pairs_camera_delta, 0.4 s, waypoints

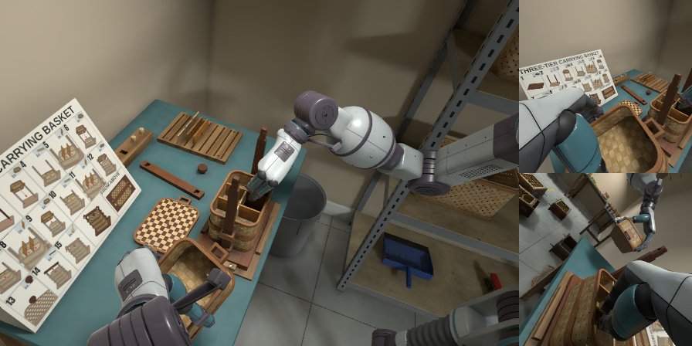R -11 50 903, -50 59 64, -44 46 -77, 0, tips 21 46 153, 25 69 155, 9 56 79. L -147 192 611, 19 41 89, 73 55 -41, 119, tips 23 25 147, 30 -116 154, 5 -115 154. Base. Camera 795, 15 -71 -69

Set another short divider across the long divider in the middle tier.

R: position x=+0 y=+0 z=+0 grip=+5 thumb thumb_x=+0 thumb_y=-6 thumb_z=+0 index index_x=-1 index_y=+7 index_z=+0 middle middle_x=+0 middle_y=+1 middle_z=+4 | L: position x=+0 y=-1 z=+0 grip=-14 thumb thumb_x=-2 thumb_y=-5 thumb_z=+2 index index_x=+0 index_y=+4 index_z=+0 middle middle_x=+0 middle_y=+10 middle_z=-1 | base forward=+0 left=+0 turn_left=+0.0
